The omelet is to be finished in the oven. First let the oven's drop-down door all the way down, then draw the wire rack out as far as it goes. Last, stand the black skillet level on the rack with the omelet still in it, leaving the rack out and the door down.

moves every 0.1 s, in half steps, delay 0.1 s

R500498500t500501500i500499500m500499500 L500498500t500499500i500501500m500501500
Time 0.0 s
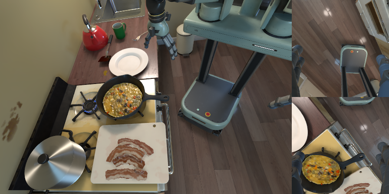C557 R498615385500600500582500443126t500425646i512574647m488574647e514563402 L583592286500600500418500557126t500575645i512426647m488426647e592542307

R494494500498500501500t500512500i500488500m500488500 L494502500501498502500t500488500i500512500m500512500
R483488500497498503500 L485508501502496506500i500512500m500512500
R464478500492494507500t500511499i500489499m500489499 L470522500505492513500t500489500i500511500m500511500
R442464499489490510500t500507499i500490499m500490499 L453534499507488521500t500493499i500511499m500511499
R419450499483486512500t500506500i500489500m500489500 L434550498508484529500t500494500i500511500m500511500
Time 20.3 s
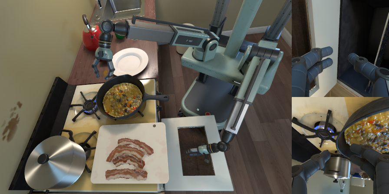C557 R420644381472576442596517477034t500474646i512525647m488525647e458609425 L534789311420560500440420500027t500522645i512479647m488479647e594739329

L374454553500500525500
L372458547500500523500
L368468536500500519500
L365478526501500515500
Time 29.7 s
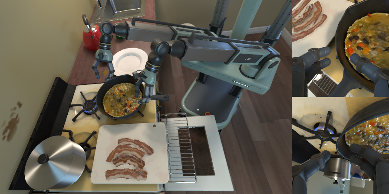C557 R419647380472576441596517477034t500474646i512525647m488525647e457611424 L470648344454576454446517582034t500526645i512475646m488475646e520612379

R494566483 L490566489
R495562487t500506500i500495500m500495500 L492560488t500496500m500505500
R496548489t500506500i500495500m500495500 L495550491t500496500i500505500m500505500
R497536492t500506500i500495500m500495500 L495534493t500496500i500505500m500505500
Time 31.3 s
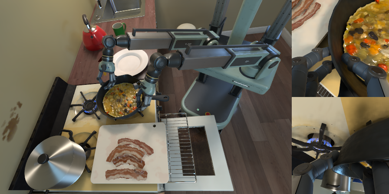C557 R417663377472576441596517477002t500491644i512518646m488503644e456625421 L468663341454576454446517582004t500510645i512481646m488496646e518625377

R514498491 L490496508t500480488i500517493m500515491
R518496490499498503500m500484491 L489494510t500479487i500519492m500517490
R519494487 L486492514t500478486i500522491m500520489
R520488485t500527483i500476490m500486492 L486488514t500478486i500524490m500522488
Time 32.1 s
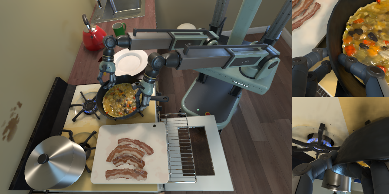C557 R417662377471576442595517475001t500489645i512514646m488499643e457625421 L466663341456577453444518581000t500503642i512481646m488494646e516624377

R521446486 L493442517m500523486
R521450488 L493448517
R519460487 L491458518
R519468487 L491466518
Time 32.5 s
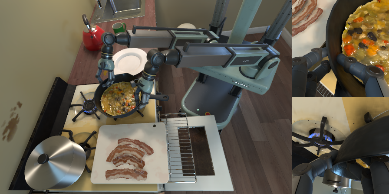C557 R418657376471576442595517475000t500489645i512514646m488499642e457620421 L466658341456576453444517581000t500502641i512480647m488492647e516620377

hold
L493476517
hold
R519482489
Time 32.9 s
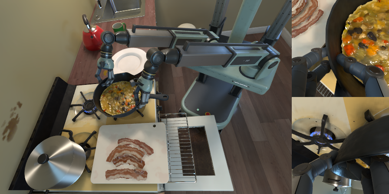C557 R418656376471576442595517475000t500489645i512514646m488498642e457619421 L466656341456576453444517581000t500502641i512479647m488492647e516619377

hold
R523482488 L496478514
R534482482 L505478509
R551480476498498501500 L521478499499508503500
R573480466498502501500 L542476487499510503500
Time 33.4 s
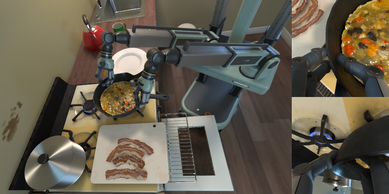C557 R418656376471576442595517475000t500489645i512514646m488498642e458619421 L467657341456576453444517581000t500502641i512479647m488492647e516619377

R597478457499504503500 L563476474499512503500
R623478446499506503500 L585474459499514503500
R642478440499506503500 L603476449499516503500
R653480434500506500500 L614476443499518503500
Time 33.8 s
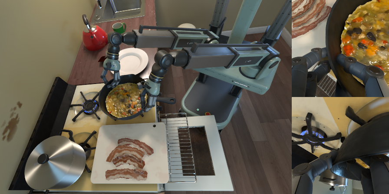C557 R428655372469576443594517471000t500489645i512513646m488498642e469619417 L476656335454576455447517583000t500502641i512479647m488492647e526619372

R659480434500508500500 L617476442499518503500
R659480434498508501500 L617474442499518503500
R661480433498508501500 L617476440498518501500
R661478433498508501500 L617476440498518501500
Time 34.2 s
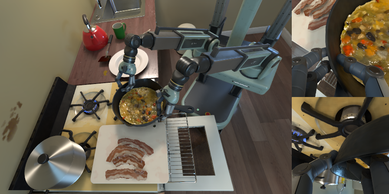C557 R453655362465576446592517464000t500489645i512513646m488498642e495620407 L497655322450576459454517587000t500502641i512479647m488492647e550619358

R661480433498508501500 L617476440498518501500
R661480433498508501500 L617476442499518503500
R659480434498508501500 L615476443499518503500
R659480434498508501500 L615478443499518503500
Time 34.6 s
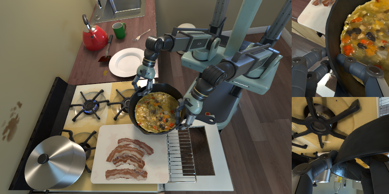C557 R472654354461576448589518459000t500488645i512513646m488498642e511620402 L514655311448577462459517590000t500501641i512479647m488492647e563619350

R659482434498508501500 L614478443499518503500
R657486434498508501500 L614484443498518501500
R653498436498508501500 L608492445498518501500
R646512438498508501500 L603508449498518501500
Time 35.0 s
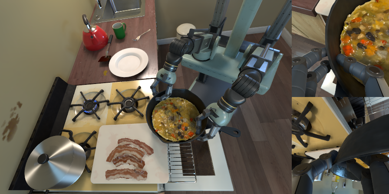C557 R495654345458576452586518453000t500488645i512513646m488498642e532620393 L534655300445576466466517592000t500501641i512479647m488492647e581619339

R635534444498508501500 L592530455499516503500
R618558450498506501500 L576554463499516503500
R598580459498504501500 L558578473
R575600467 L540596486498512501500
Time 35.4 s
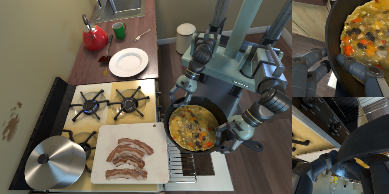C557 R514660337454576455583518447000t500488645i512513646m488498642e549625386 L551661290443576470472517594000t500501641i512479647m488492647e596625329

R555612476498500501500 L524608496
R538622482 L511618507498508501500
R525626487 L500624513
R518630490 L493628515
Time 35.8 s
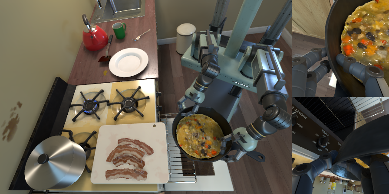C557 R522679334452576456581518444000t500488645i512513646m488498642e557641384 L557679285442576471475517595000t500501641i512479647m488492647e602640325

R514630491 L489628517
R510630492 L485626518
R502628493 L479624518
R489624493 L466622518t500482488
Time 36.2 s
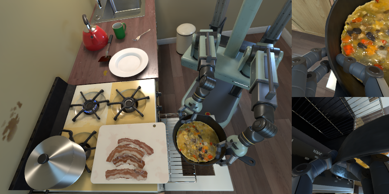C557 R523705334452576456581518444000t500488645i512513646m488498642e557664385 L557705285442576471475517595000t500501641i512479647m488492647e603664326

R476620492 L453618518
R459614491 L438614517
R448612491 L426610518t500482487
R438608492 L416608519
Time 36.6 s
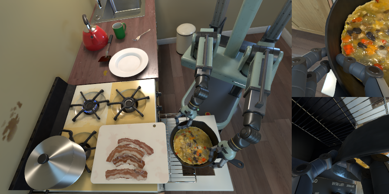C557 R518724334453576456581518444000t500488645i512513646m488498642e554676385 L553724285442576471475517595000t500501641i512478647m488491647e599676326

R434608493 L414606520
R433606492 L411604518
R433604492 L414602520
R437598490 L417598518
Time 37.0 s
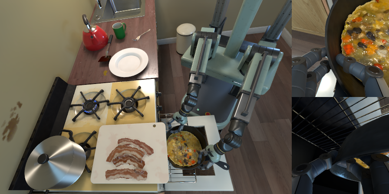C557 R506743334453576456581518444000t500488645i512513646m488498642e544692385 L541743286442576471475517595000t500501641i512478647m488491647e589693325

R445588489 L424588518
R456576490 L434576517
R469562490 L448560516
R481546490 L462546518
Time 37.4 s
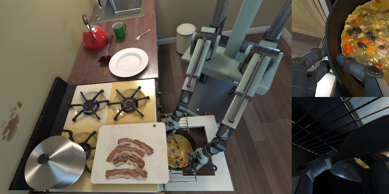C557 R496761335453577456581518444000t500488645i512513646m488498642e535706383 L530761286442576471475517595000t500501641i512478647m488491647e579707324

R492534488 L472534516
R500520489 L480520515
R506510487 L484510516
R509502488 L489502517
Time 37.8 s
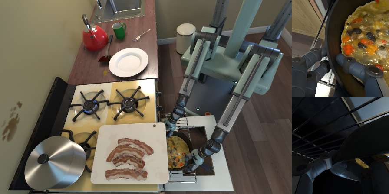C557 R492770335453576456581518444000t500488645i512513646m488498642e531713383 L526770286442576471475517595000t500501641i512478647m488491647e575715323

R509500488
L490498514
hold
R509498488
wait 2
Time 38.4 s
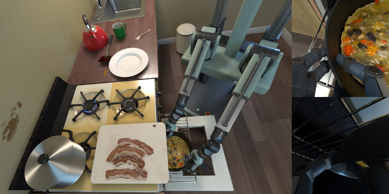C557 R492770335453576455581518444000t500488645i512513645m488497642e531714383 L526771286442576471475518595000t500500640i512478647m488491647e575716323

R506498492t500520490i500488495m500493496 L491498512t500489493i500518494m500516492
R502498495t500504498i500498499m500499499 L494496508t500498499i500503499m500503499
R500496500t500498500i500502500m500502500 L497496503t500502500i500499500m500499500
R497496503t500497500i500504500m500504500 L502494499t500504500i500497500m500497500
R494494506t500494500i500509501m500514502 L504494494t500512501i500494499m500490499
R493494509t500480500i500523501m500530504 L506492492t500529504i500482499m500478499
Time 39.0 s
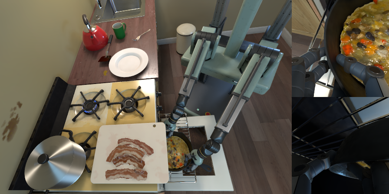C557 R492770335453576455582518445006t500484645i512515645m488499642e531714383 L525771286441576472476517596004t500502641i512475648m488488647e575716323

R494492508t500478500i500527500m500532504 L506494492t500532504i500481499m500475499
R498492505t500484500i500516500m500525503 L504492494i500489500m500483500
R499490503t500494500i500504500 L504490499i500501500
R501486504t500499500 L504486501t500504501i500506500m500498500
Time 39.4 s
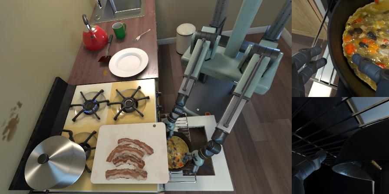C557 R491770336453576455582518446053t500464646i512538646m488529646e530714384 L526770285441576472477517596054t500533645i512458647m488466647e576715322

R504476505m500503500 L505478502
R508466506 L508468504
R515452505 L514454504
R521440505 L522440503
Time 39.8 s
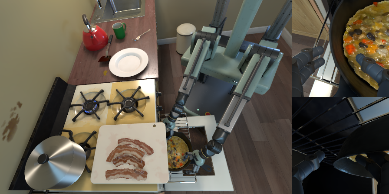C557 R491767337453576455582518446056t500463646i512536646m488535647e531711385 L527767285441576472477517596056t500537646i512463647m488464647e576713322

R530428502 L530426502
R538420499 L538418499
R541418496 L540416499
R540422494 L539422497
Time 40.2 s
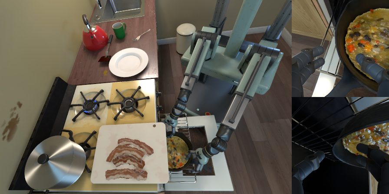C557 R496755337453576455582518446056t500463646i512536646m488536647e536700387 L532755286441576472477517596056t500537646i512463647m488464647e582701323

R534438494 L533438497
R524454496 L525454498
R514472497
L506486500
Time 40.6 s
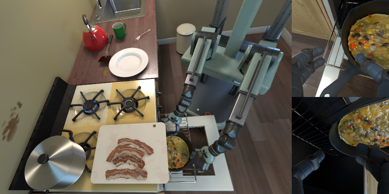C557 R501745336453576455582518446056t500463646i512536646m488536647e540693387 L537746285441576472477517596056t500537646i512463647m488464647e586694323

R502494499
hold
hold
L500498500
hold
hold
R499500503
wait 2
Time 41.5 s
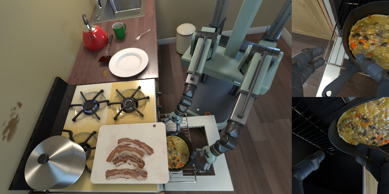C557 R502744336453576455582518446056t500463646i512536646m488536647e540693386 L538745285441576472477517596056t500537646i512463647m488464647e586694323

hold
hold
hold
hold
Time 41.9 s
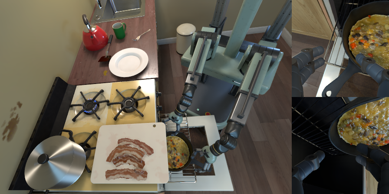C557 R502745336453576455582518446056t500463646i512536646m488536647e540693387 L538745285441576472477517596056t500537646i512463647m488464647e586694323

hold
hold
hold
hold
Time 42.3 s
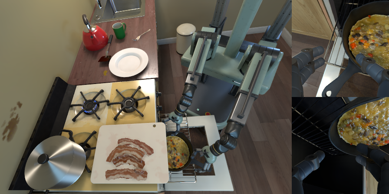C557 R502745336453576455582518446056t500463646i512536646m488536647e540693387 L538745285441576472477517596056t500537646i512463647m488464647e586694323

done
